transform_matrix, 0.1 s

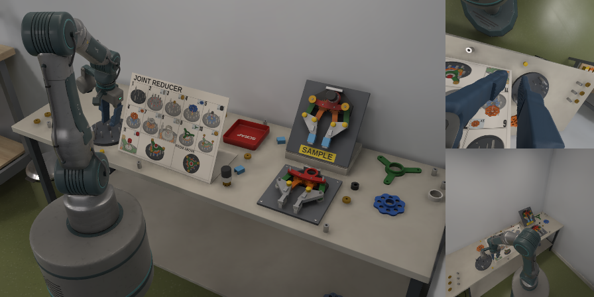R 302 257 1016, -3 23 -97, -16 96 23, 24. Base. Camera -472 -1033 1911, 59 56 -59, 66 -75 -5
matrix: -0.986 -0.165 -0.028 0.302 -0.167 0.959 0.229 0.257 -0.011 0.231 -0.973 1.016; gripper: 0.024
base: 0.000 0.000 0.000

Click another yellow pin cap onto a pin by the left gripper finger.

matrix: -0.980 -0.192 -0.043 0.287 -0.197 0.952 0.236 0.302 -0.004 0.239 -0.971 1.004
